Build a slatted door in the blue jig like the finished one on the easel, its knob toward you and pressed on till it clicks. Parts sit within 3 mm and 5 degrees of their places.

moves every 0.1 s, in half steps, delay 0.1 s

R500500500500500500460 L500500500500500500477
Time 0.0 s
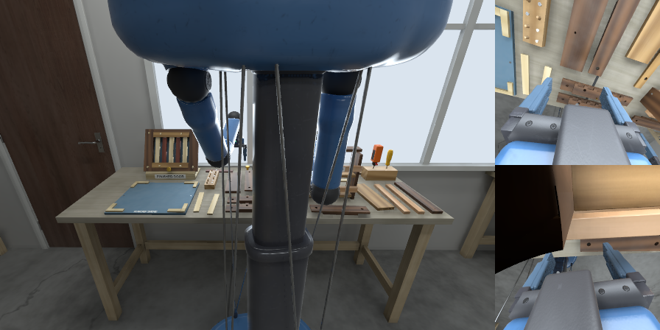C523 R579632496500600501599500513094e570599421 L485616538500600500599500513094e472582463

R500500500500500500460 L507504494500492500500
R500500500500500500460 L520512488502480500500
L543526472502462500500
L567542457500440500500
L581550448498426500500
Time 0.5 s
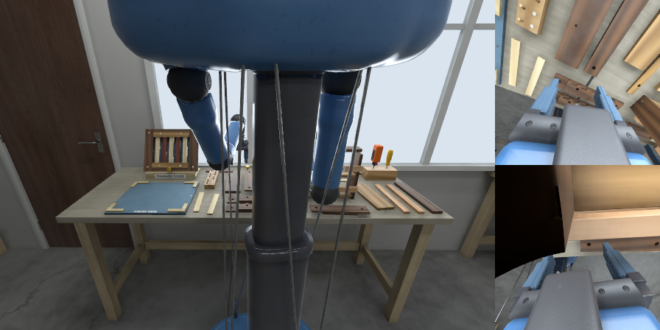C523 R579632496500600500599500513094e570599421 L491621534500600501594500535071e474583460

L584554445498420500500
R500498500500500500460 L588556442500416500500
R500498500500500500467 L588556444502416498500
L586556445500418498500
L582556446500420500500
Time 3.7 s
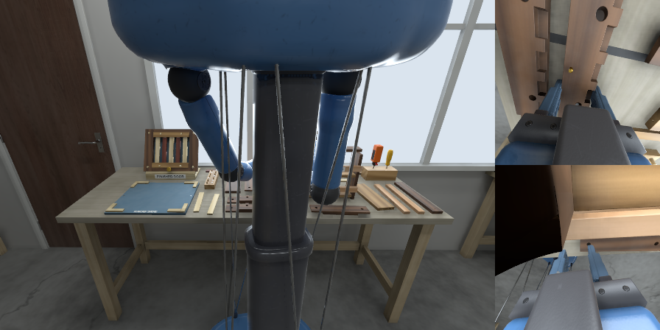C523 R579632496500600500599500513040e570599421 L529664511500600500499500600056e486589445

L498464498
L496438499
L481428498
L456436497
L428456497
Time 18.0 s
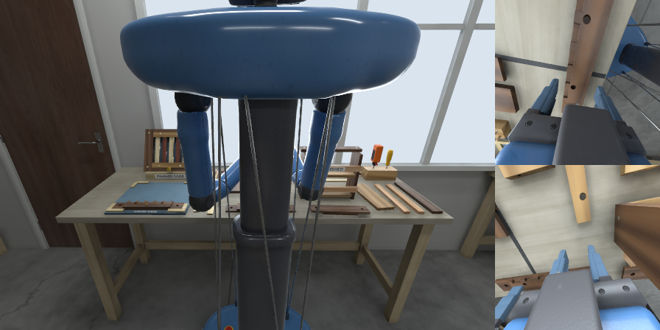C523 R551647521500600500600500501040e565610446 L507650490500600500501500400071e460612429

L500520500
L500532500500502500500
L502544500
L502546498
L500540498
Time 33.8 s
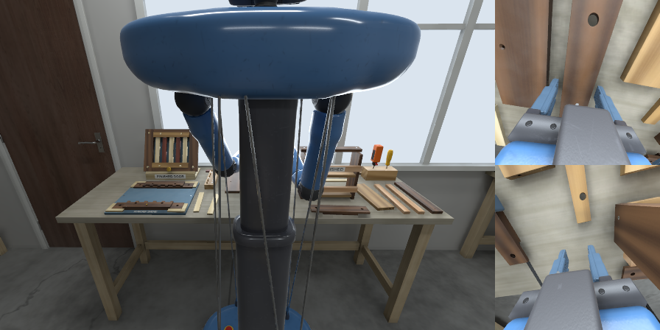C523 R551647521500600500600500501040e565610446 L506661549500600500600500503071e477598474

hold
hold
hold
L500500498
L500498500
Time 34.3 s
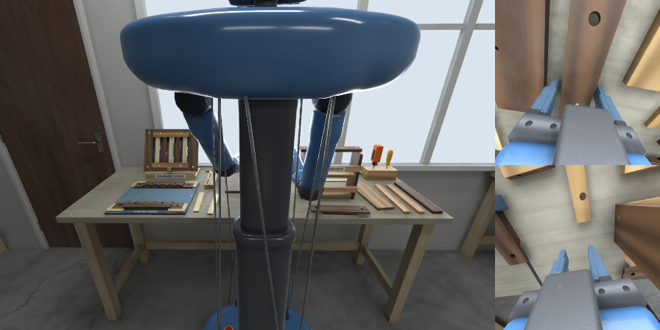C523 R551647521500600500600500501040e565610446 L506664549500600500600500503071e478598474

L500490500
L500474500
L500448498
L500428500
L500440500
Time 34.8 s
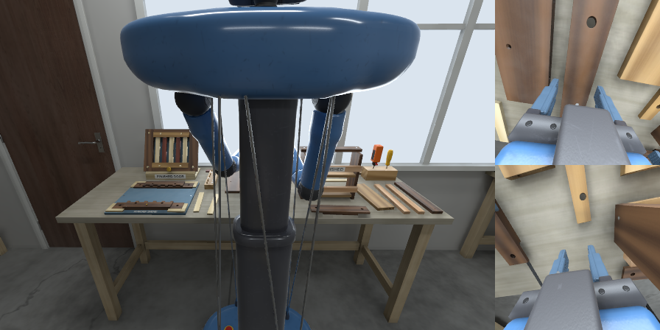C523 R551647521500600500600500501040e565610446 L506655549500600500600500503071e477598474

L500462500
L500488500
L500504500
L500508500
hold
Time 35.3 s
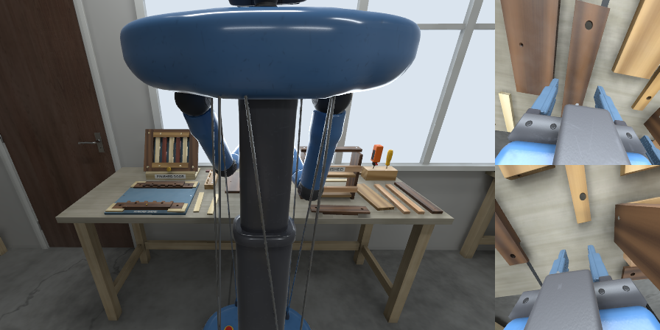C523 R551647521500600500600500501040e565610446 L506649549500600500600500503071e478598474

hold
hold
L501504485
L502510471
L502524469
L501538475
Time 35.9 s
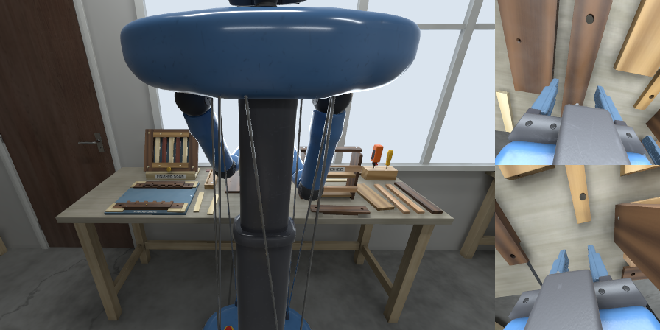C523 R551647521500600500600500501040e565610446 L506651546500600500600500503071e477599472

L499548484
L499550496
L500540500
L500524500
L500510500
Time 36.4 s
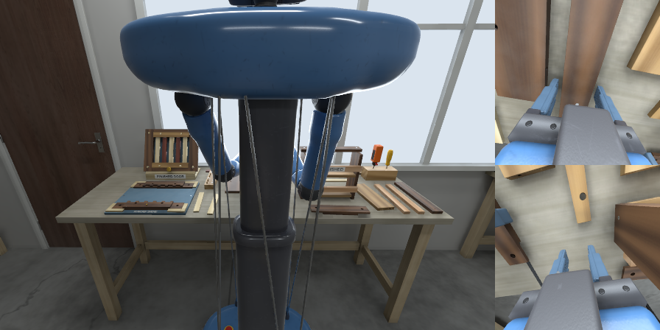C523 R551647521500600500600500501040e565610446 L506662542500600500600500503071e476601468

hold
hold
hold
L500500500500500500460
L500500500500500500460
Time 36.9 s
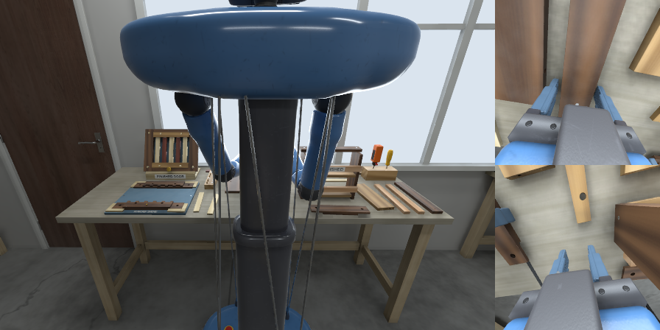C523 R551647521500600500600500501040e565610446 L506664542500600500600500503071e476601469

L500498500500500500460
L500498500500500500460
L500498500502500500490
L500498500502500500490
L500498498500500500490
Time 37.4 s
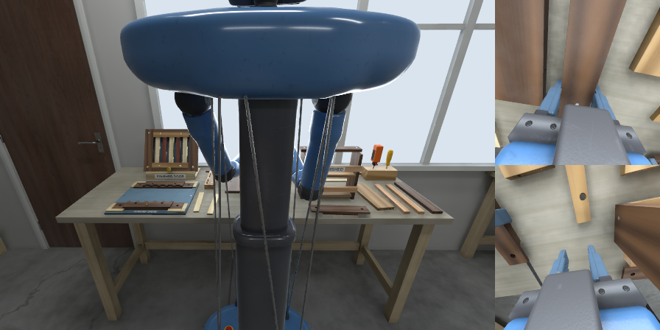C523 R551647521500600500600500501040e565610446 L506664543500600500600500503056e476601468

L500490500
L500476500
L498448498
L491428494
L466430487
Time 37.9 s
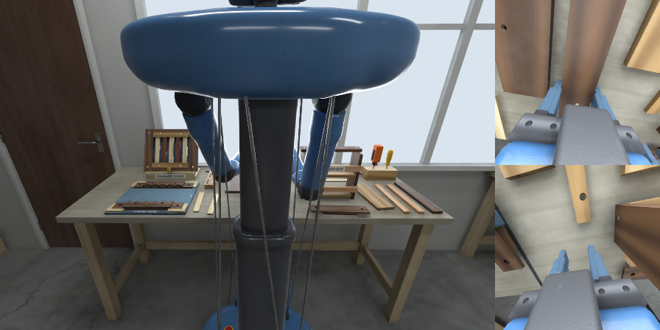C523 R551647521500600500600500501040e565610446 L506656542500600500600500503056e476601468

L440448478500500500500
L415472467
L395490459502500500500
L388500456
L388500454500502502500
